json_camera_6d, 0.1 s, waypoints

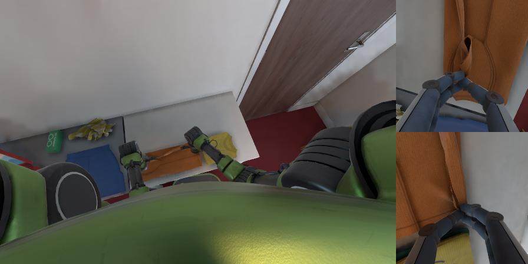R -29 77 993, -10 -4 99, -23 -97 -7, 0, tips 0 -5 145, 12 6 147, -12 5 146. L -316 179 914, -7 12 99, 25 96 -10, 0, tips 0 4 145, 12 -4 147, -12 -5 147. Base. Camera 988, 0 -37 -93
{"right": {"position": [-0.029, 0.077, 0.993], "rotation": [-0.967, 0.239, -0.091, -0.234, -0.970, -0.066], "gripper": 0.000, "thumb": [0.000, -0.005, 0.145], "index": [0.012, 0.006, 0.147], "middle": [-0.012, 0.005, 0.146]}, "left": {"position": [-0.316, 0.179, 0.914], "rotation": [0.967, -0.236, 0.096, 0.246, 0.964, -0.103], "gripper": 0.000, "thumb": [0.000, 0.004, 0.145], "index": [0.012, -0.004, 0.147], "middle": [-0.012, -0.005, 0.147]}, "base": [0.000, 0.000, 0.000]}

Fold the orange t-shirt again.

{"right": {"position": [-0.028, 0.080, 0.994], "rotation": [-0.967, 0.238, -0.093, -0.230, -0.969, -0.092], "gripper": 0.000, "thumb": [0.000, 0.027, 0.122], "index": [0.012, -0.022, 0.130], "middle": [-0.012, -0.021, 0.131]}, "left": {"position": [-0.312, 0.196, 0.920], "rotation": [0.967, -0.238, 0.092, 0.249, 0.958, -0.139], "gripper": 0.000, "thumb": [0.000, -0.029, 0.121], "index": [0.012, 0.024, 0.130], "middle": [-0.012, 0.024, 0.130]}, "base": [0.000, 0.000, 0.000]}
